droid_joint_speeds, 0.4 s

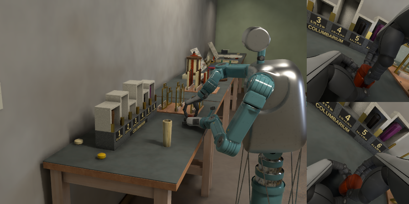R joints 95 42 -102 129 40 -86 102, 470 -151 47, 0 1 -100, 99 -16 0, 35, tips 15 22 124, 21 72 126, 4 72 125. L joints 32 8 -68 99 -34 -47 135, 470 -146 12, 32 -87 -37, -94 -34 -2, 35, tips 15 -20 125, 22 -72 125, 3 -70 125. Torso joints 238. Base. Camera 89 1712 612, 31 -92 -25, -95 -32 1

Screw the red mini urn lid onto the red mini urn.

[0.17, -0.65, -0.12, -0.60, 0.90, -0.76, 1.69, 0.79, 0.000, 0.000, 0.000, 0.000, 0.000, 0.000, 0.000, 0.000, 0.000, 0.00, 0.00, 0.00, -0.01, -0.01, 0.01, 0.01, 0.78, -0.002, 0.006, 0.005, -0.002, -0.005, 0.004, 0.002, -0.004, 0.001, 0.003, 0.000, 0.000, 0.000]
